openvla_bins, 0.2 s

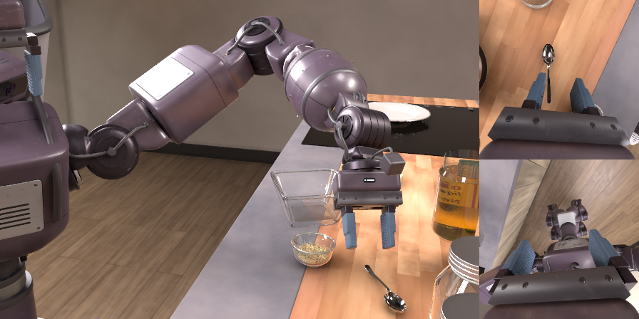R -303 -86 665, 0 94 34, -88 17 -45, 94. L 195 121 825, 1 97 -25, -100 1 2, 44. Camera 469, 0 -94 -34

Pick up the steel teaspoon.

128 128 128 128 128 128 255 135 135 125 127 109 127 120
